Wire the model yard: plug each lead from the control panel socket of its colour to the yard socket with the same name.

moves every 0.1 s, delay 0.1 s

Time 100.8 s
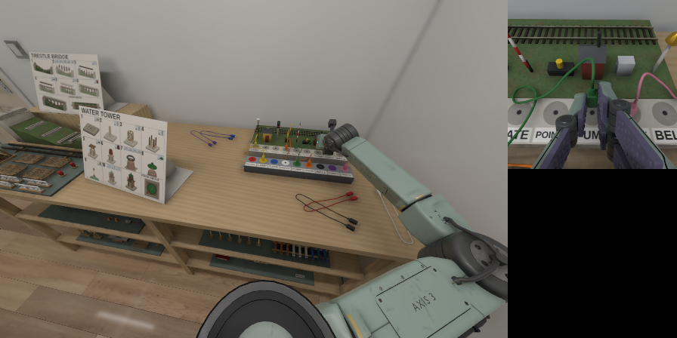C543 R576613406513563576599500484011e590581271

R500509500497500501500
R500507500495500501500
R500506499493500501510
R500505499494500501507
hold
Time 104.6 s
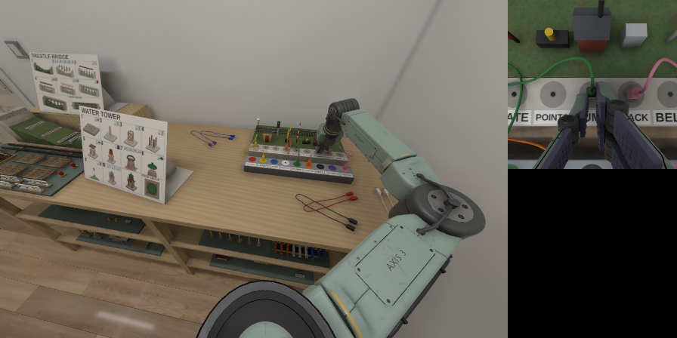C543 R576616405507590543599501483011e581571290

R499499501
R499494498
R499485495
R499473491499499500500
R500466488498497500500
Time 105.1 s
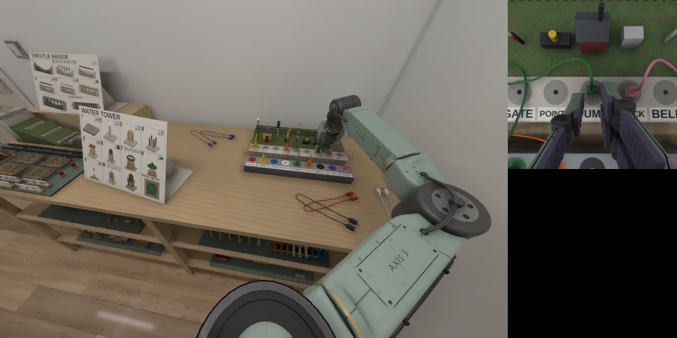C543 R576612404507590543599501484018e581569289

R503470485496491500500
R506481482494485500500
R508490478491478499500
R510496474489473497500
R510499473488471496500
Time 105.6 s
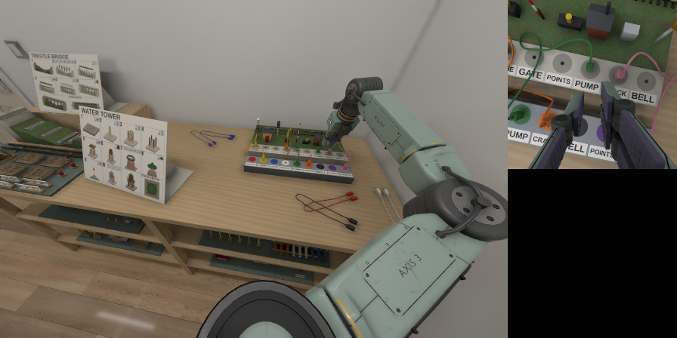C543 R578600395498594534600499509018e582563286

R510500472488471495500
R509499473489471494500
R509499473490471492500
R509499472490471491500
R508499473491472491500
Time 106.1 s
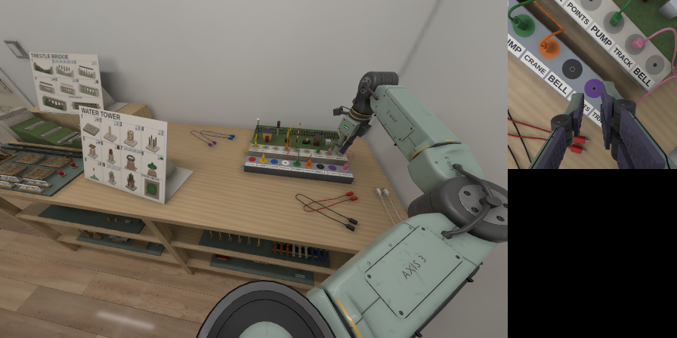C543 R583600380497599513581495559018e582561285

R507500473493472490500
R508500472494471489500
R507500472495471489500
R507502472496472488500
R506507472497472488500
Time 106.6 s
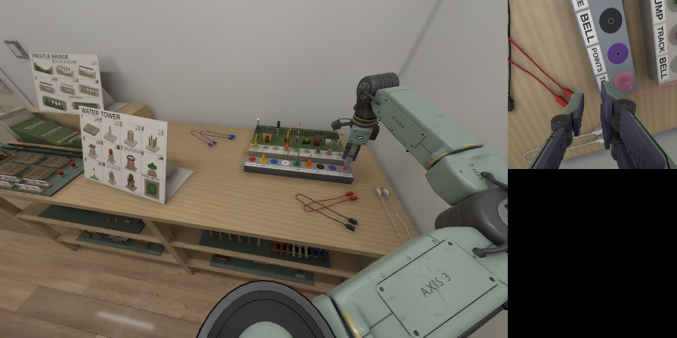C543 R587600366513599504539491592018e585557276

R506513472498472488500
R507519472500473488500
R507523470501473488500
R506523472502475490500
R505520477503478492500e507516458
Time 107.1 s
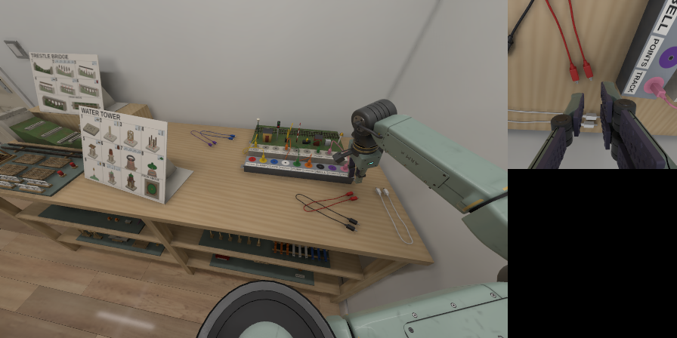C543 R591608350531594515488488599018e591558256

R503513485502485495500e504513471
R501506492501492497500
R500502497
hold
hold
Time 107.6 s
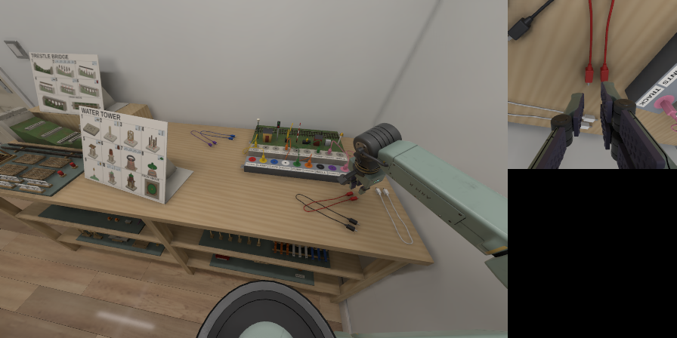C543 R592613345534591524468487594018e593563242

R500503500501501498500
R500507500504503495500
R500514500509506488500
R499521500513509482500
R497523501513509481500
R497522501511508484500
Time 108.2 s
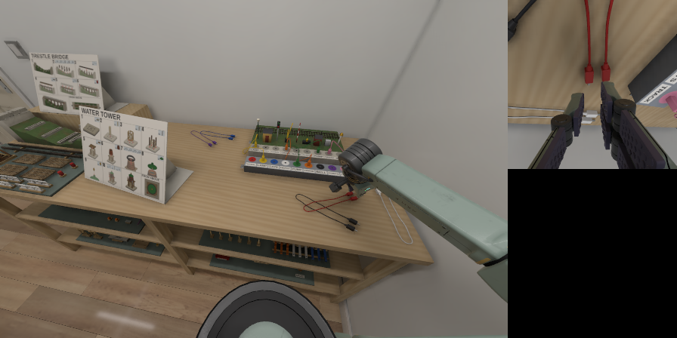C543 R592619345550581530474481595018e593564241

R498520501507505490500
R500517500
R502511501501500499500e501510502
R505506501
R507503501
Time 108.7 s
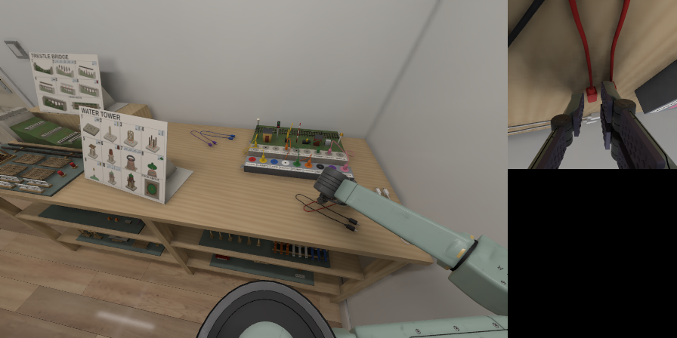C543 R592628345564568535477474594018e594569245

R507502501500500500482
hold
hold
hold
R501501500
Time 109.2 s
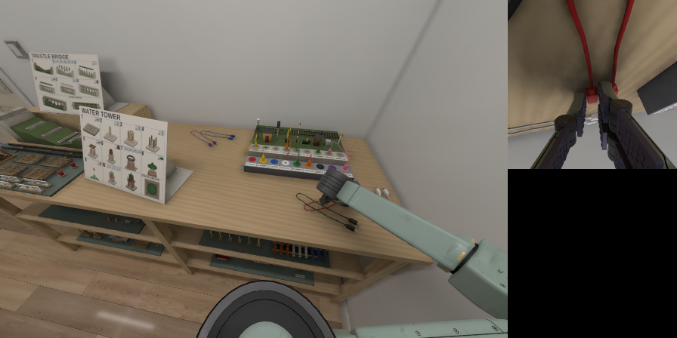C543 R594629346564568535477474594012e594570245

hold
hold
R500502500
hold
hold
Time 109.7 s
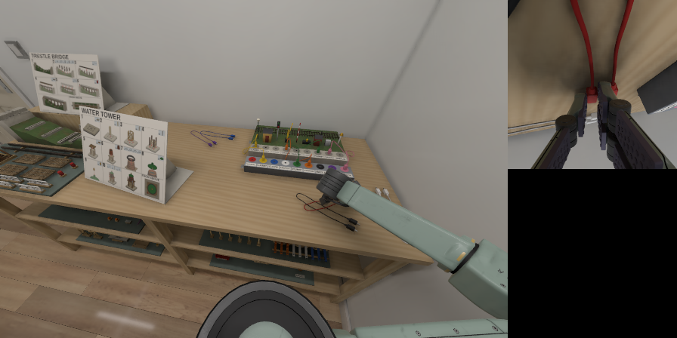C543 R594629346564568535477474594011e594570245

R498499499499502502500
R494493499498504504500
R487480498497509508500
R481467495496514512500
R475459494496517516500
R472455493497519519500e492470518
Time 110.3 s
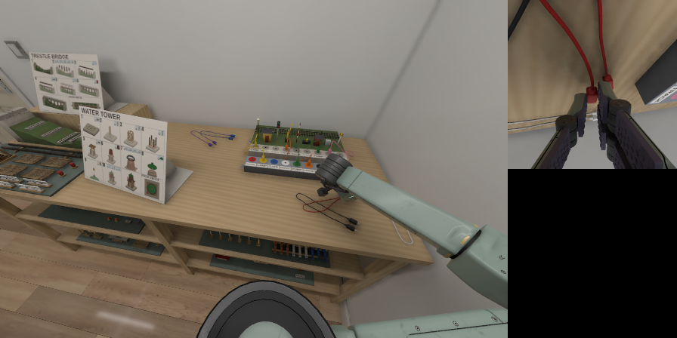C543 R589622344560576525491475597011e593566249

R470454492498521520500e491468515
R471453492500521520500e492474510
R471455492502521520500e491472502
R471454491503521520500e491472497
R471455490505521519500
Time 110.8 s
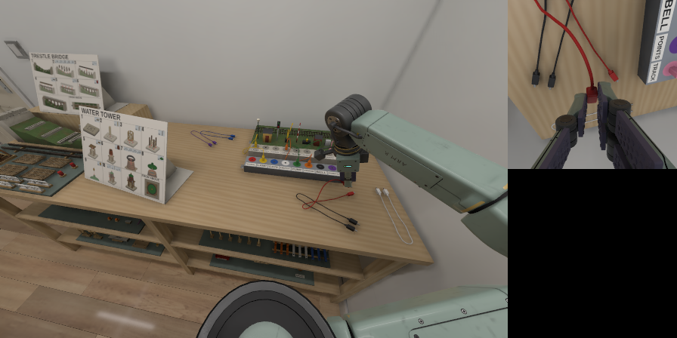C543 R574598340535593507533481592011e589552254

R471454490507522519500
R471455489509522518500
R471456489510522517500
R470456489511523516500
R470455490513523516500e498496482
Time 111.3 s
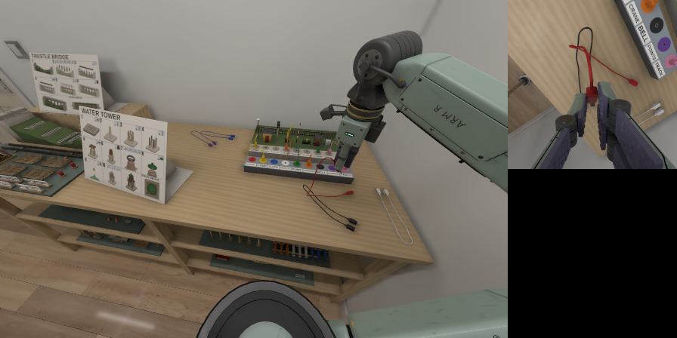C543 R559575335507599512570487570011e587545249

R473455490514522514500e499498481
R478453491515522513500e498496481
R485450494515521511500e499498488
R493448496516521509500e499499492
R497446498516521507500e499498499
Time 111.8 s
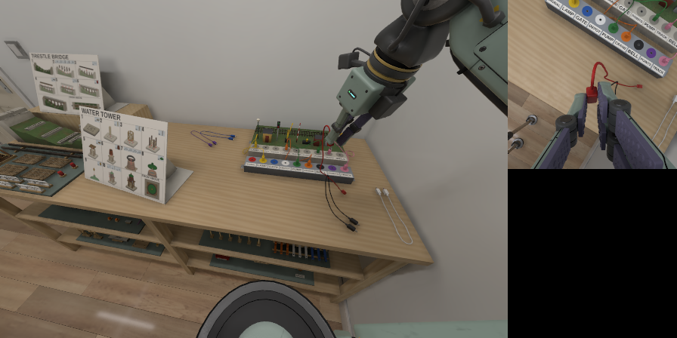C543 R547550330494593537594493534011e586543240

R498444498517521506500e498496504
R497446498517520504500e499497513
R497448499517520503500e498495521
R494457500514517502500e497494525
R491468500511513501500e495493525
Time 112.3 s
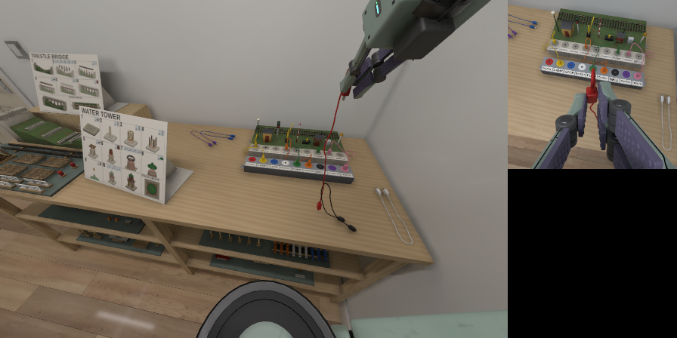C543 R545522329503577563600499497011e585541244

R486481501506508500500e495492520
R483492501e495494517
R481498501e495494513
R481501500e496494508
R481500500e495492507
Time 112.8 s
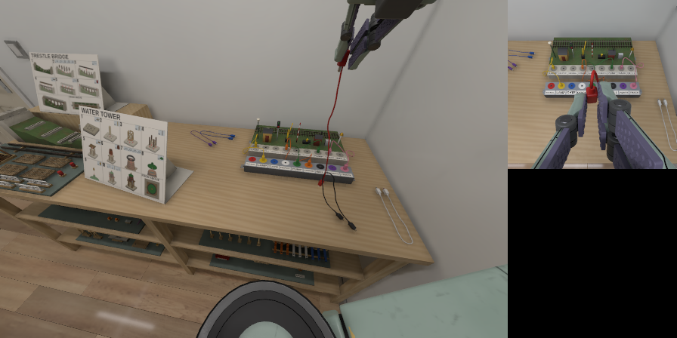C543 R538513329511571570599501484011e582537254

R481500500e495495512
R481501500e495495513
R481503500e495494509
R481509500
R481518500
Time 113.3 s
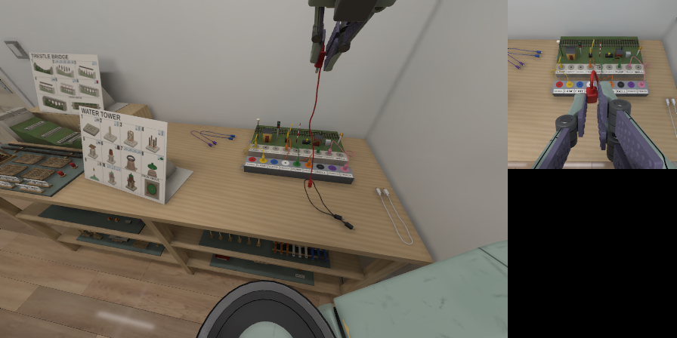C543 R528514329511571570599500484011e579534259

R483530501e504506496
R486540500e508510490
R492546499e511514485
R496546500500500500500
R499547500
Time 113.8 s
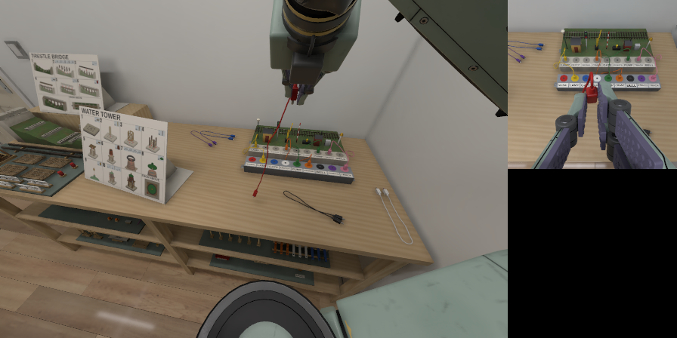C543 R520530329512570570599500484011e582537256

R500547500
R500546500
R499546500
R498545506e508522502
R496542514e506518509
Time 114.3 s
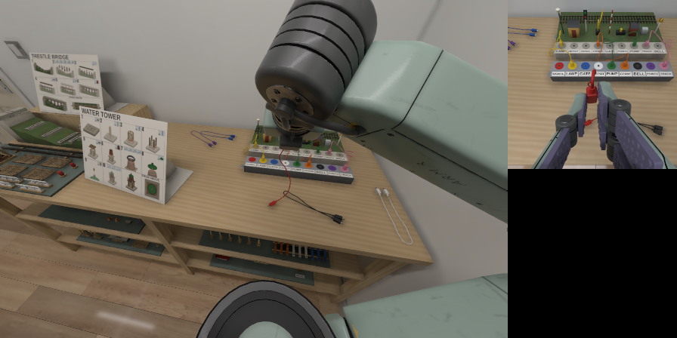C543 R519555329512570570599500483011e588549253

R491538529
R486532542e495501535
R482529552e490502549
R481528557
R481527557
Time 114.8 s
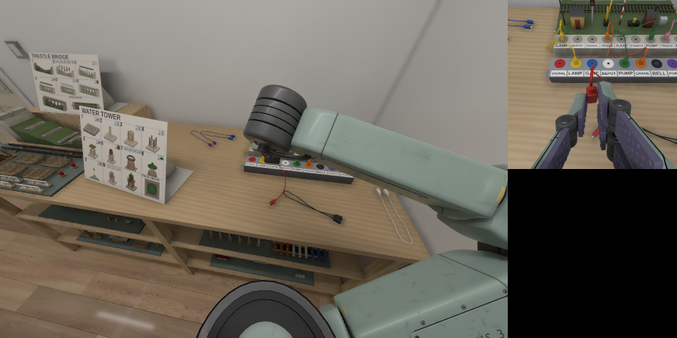C543 R514574346512571569599500483011e587553267

R481527556
R481527557
R482527558
R482527556
R484527550
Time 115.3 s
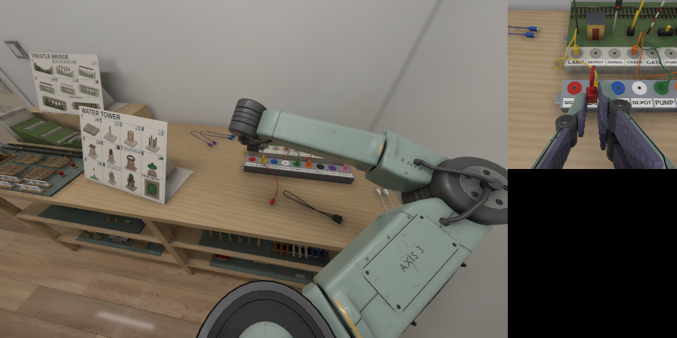C543 R504589375512571569599500483011e576554291

R488526536
R493526523
R497524510
R500521504
R500513501
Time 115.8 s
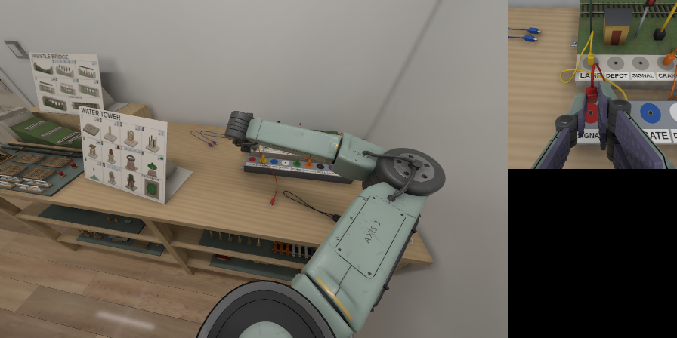C543 R498604392512571570599500484011e569561303

hold
hold
hold
hold
R500502500
R500504500
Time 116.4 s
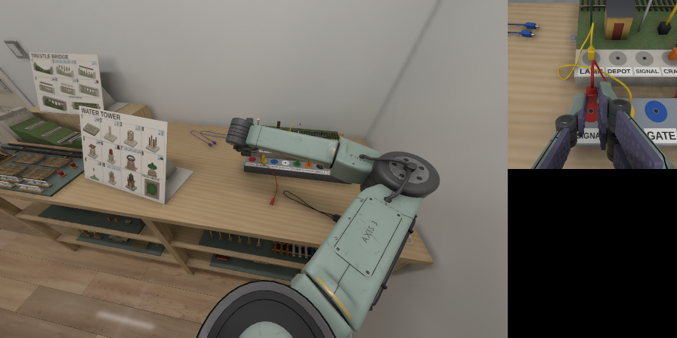C543 R498607392512571570599500484011e569563304

hold
hold
hold
R500507499
R500515498
R499519498
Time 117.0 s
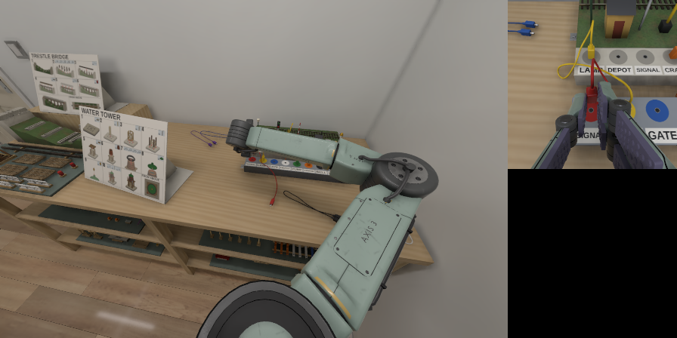C543 R498609392512571570599500484011e569564304

R499518499
R499513500
R500510500
R500508500496500501500
R501509500491500502500
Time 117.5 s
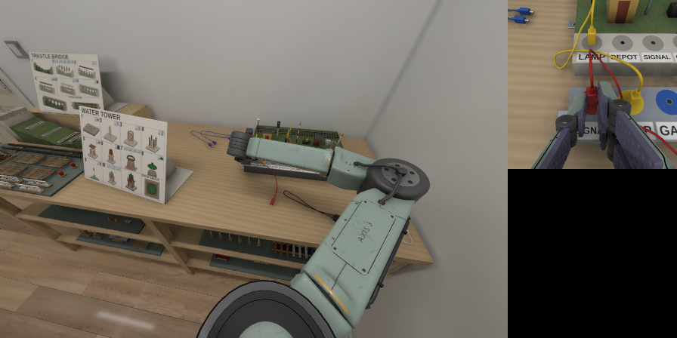C543 R498617392512570570599500484011e570568305

R501511500487500502500
R501513501486500502500
R501512501485500502500
R501514501485500502500
hold
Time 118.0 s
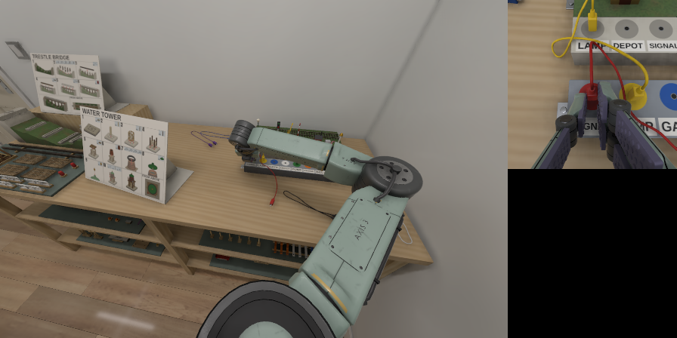C543 R498618392509582557599501484011e568568307

R501514500494501501500
R501510500
R501505500
R501504500
hold
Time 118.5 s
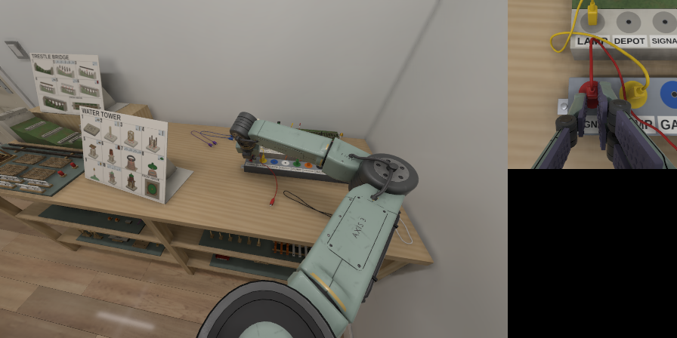C543 R498618392507586550599501484011e566568308

hold
R500500500500500500500
hold
hold
hold
R500500500500500500510
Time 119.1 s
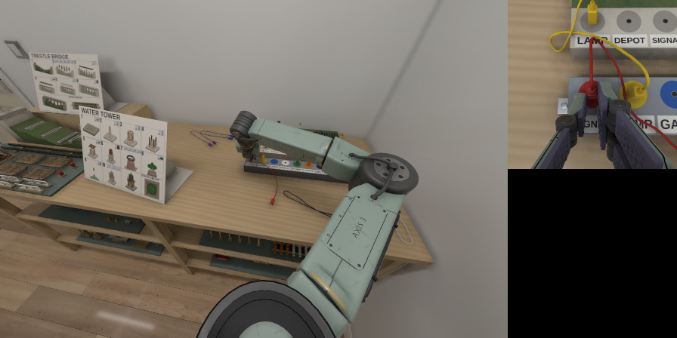C543 R498618392507586550599501484011e566567308

R500500500500500500507
hold
hold
R500499499
R500494497499500500500
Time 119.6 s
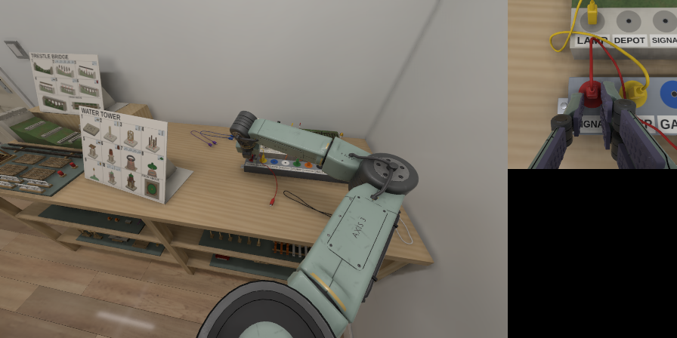C543 R498618392507586550599501484018e566567308

R500485493
R500470489499500500500
R502463484496501499500
R507466477491503500500
R515476469484505500500
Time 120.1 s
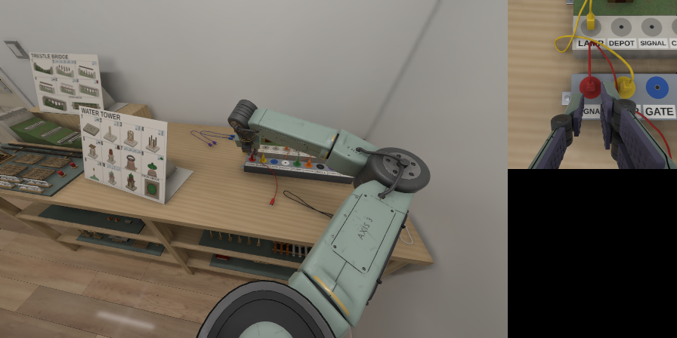C543 R498607387508588547599500483018e567561306

R523490459477507501500
R527503452473508502500
R529516448471510503500
R528524449471510503500e511499486
R528528451472510503500e512500485
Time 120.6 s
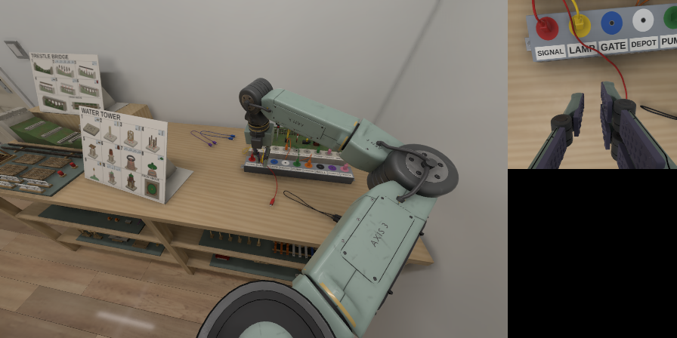C543 R509603366509599510596494472018e570558300

R523523461477509503500e510498486
R515516474484506503500e506496490
R508509486491503502500e502494494
R503503494
hold
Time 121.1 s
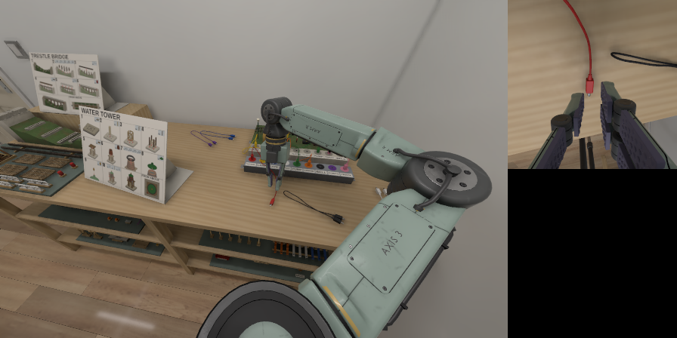C543 R519613349503597476592488464018e575556294

hold
R500503500497501499500
R500507500493502500500
R500514501485505501500e488509520
R500521500478507501500e480505527
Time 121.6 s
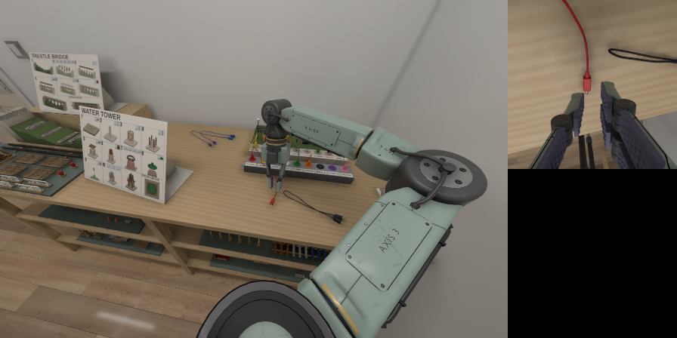C543 R520615348503595470592486463018e574556296

R499524501476507501500e476501528
R500523501480507501500e479506525
R500520500488505501500e489511515
R500518499495502500500e494505507
R499511497e497497502
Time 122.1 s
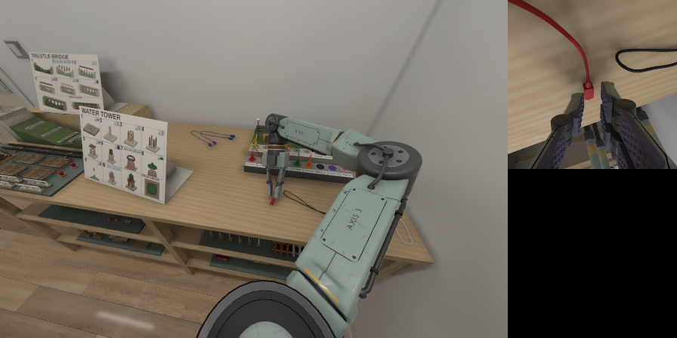C543 R519626349496579439588474460018e564560308

R498505496e498492499
R497503494e500493498
R497503494500500500482
hold
hold
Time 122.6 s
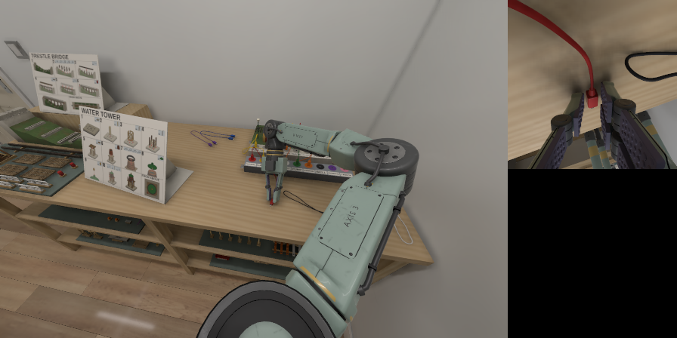C543 R518629347496579439588473460018e564558308

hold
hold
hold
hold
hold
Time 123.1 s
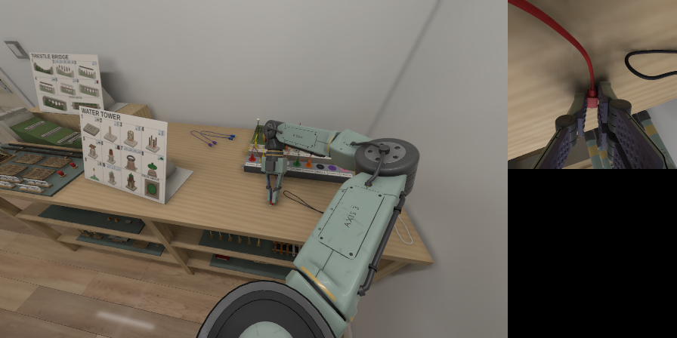C543 R518629346496579439587473460011e564558308

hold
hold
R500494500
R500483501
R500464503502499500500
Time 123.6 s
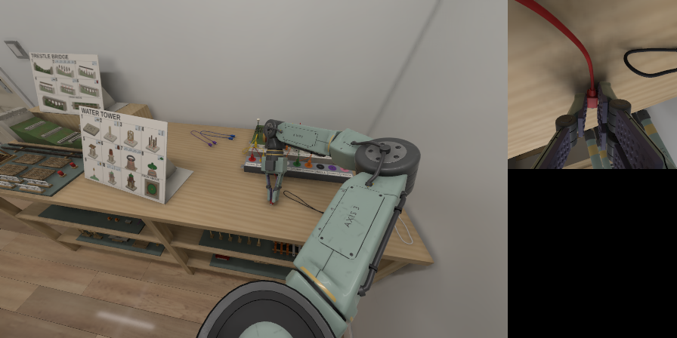C543 R518628346496579439588473460011e564558307

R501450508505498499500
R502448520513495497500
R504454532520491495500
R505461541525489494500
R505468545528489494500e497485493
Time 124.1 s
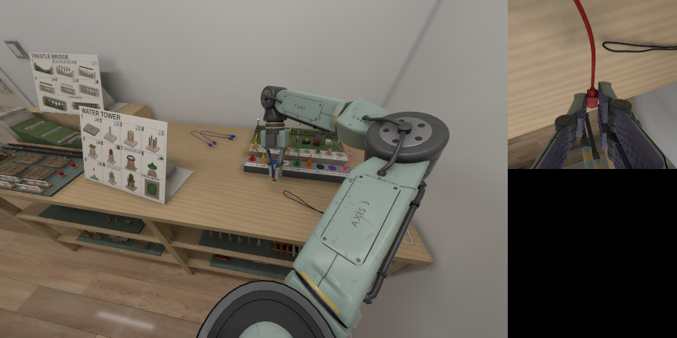C543 R519604356505590458590477463012e560544304

R506479547530489494500e507501494
R507489548531489495500e513511494
R507498547531490496500e518519494
R507502548532490496500e521527495
R507504548531491497500e521529494
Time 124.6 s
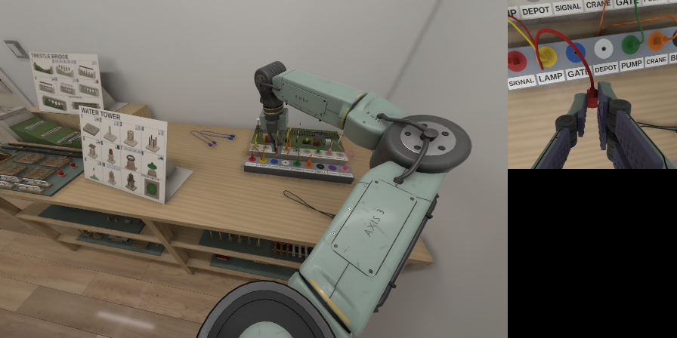C543 R523596381517598511595487471011e563544301

R508504549532492497500e519525492
R508504550532492498500
R507505547531493499500
R506507542528494499500
R505510536524495500500
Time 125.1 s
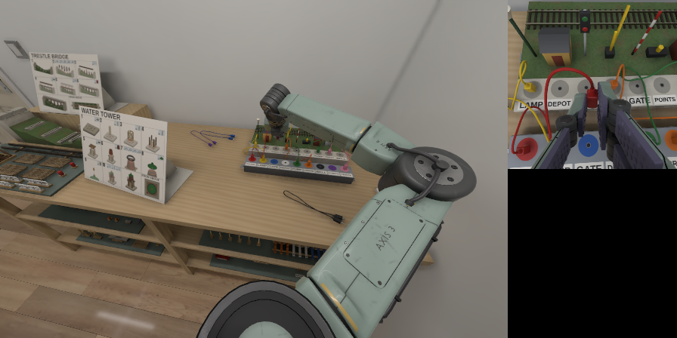C543 R526598406516577562598497479011e572556297

R503518522516497500500
R501525510508498500500
R499524503
R500517501
R500509500
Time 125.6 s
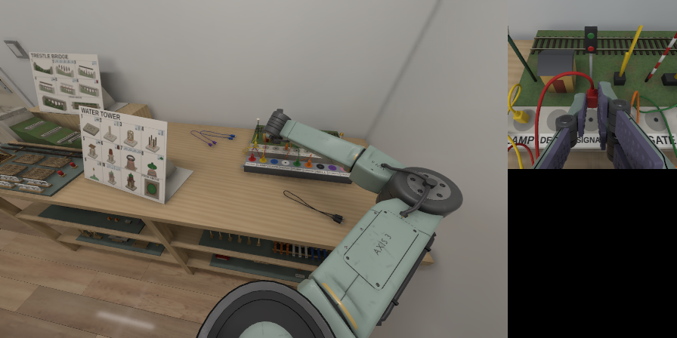C543 R527606414513563577599500483011e576567296

hold
hold
hold
R499507499
R498515498
R498519499
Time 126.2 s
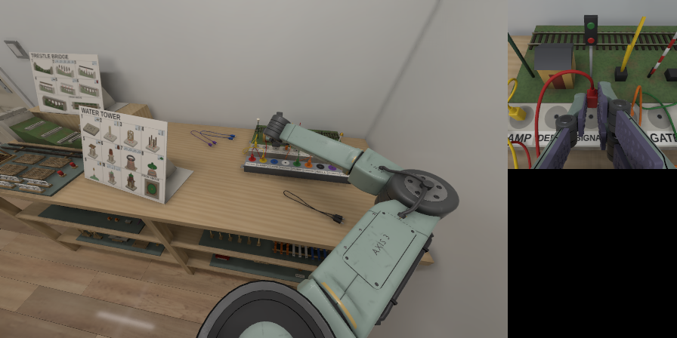C543 R527610414513563576599500483011e576569297

R499518499
R499514499499500501500
R500509500497500501500
R501507500494500501500
R500506500493500501510
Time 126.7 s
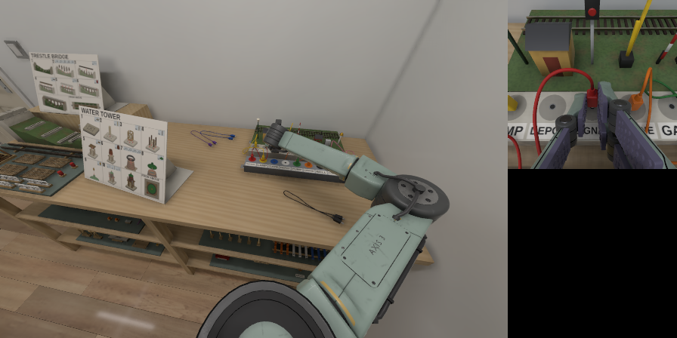C543 R527617414513565575599500483011e576573297

R500505500495500501507
hold
hold
R501500500498501500500
R502497500492501501500
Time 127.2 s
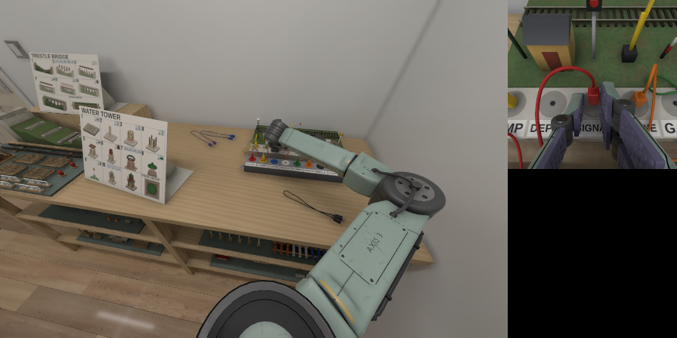C543 R526618414512569571599500484018e575572299

R501493500487500502500
R500490501484500503500
R500492500484500503500
R500492501483500503500
R500494501485500503500
